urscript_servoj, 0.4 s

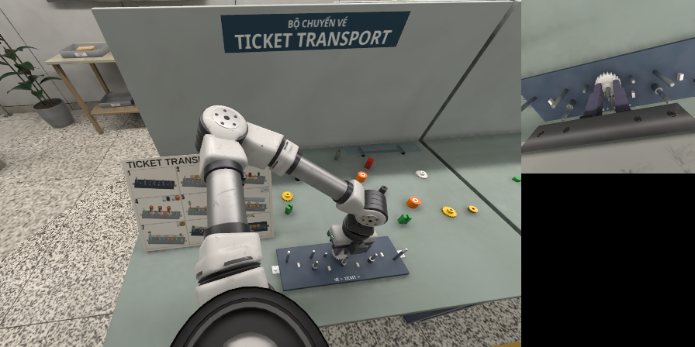R joints -10 104 109 128 91 67 -116, 477 -284 864, 0 1 -100, -1 -100 -1, 19. Torso joints 677. Base. Camera 249 -10 1470, 69 -9 -72, -12 -99 0
servoj([-0.1686, 1.8067, 1.9084, 2.2369, 1.5816, 1.1658, -2.0226])
rq_move(212)
set_torso([0.677])
set_base([0.000, 0.000, 0.0000])

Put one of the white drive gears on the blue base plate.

servoj([-0.1595, 1.7919, 1.9312, 2.2283, 1.6079, 1.1551, -2.0280])
rq_move(255)
set_base([0.000, 0.000, -0.0001])
